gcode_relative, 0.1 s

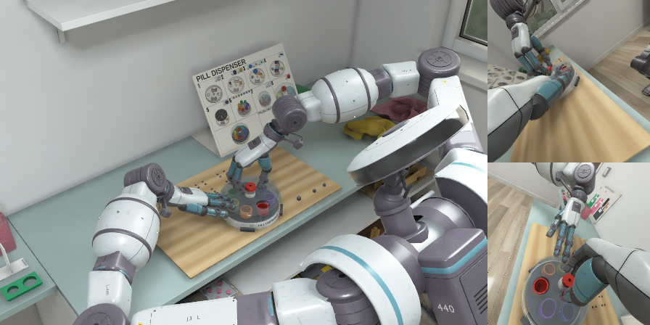R 673 -47 110, 0 -1 -100, 47 88 -1, 37, tips 22 29 153, 34 87 155, 9 86 154. L 683 155 52, 1 -5 -100, 10 99 -5, 35, tips 72 -128 92, 37 -177 119, 6 -190 125. Base. Camera -297 808 1147, 61 -52 -59, -65 -76 0

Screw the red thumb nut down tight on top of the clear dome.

T1 G91 G1 X0.3 Y-1.6 Z-0.3 A-0.1 B0.3 C6.3 S36.9
T2 G91 G1 X0.0 Y0.0 Z0.0 A0.0 B0.0 C0.0 S20.5
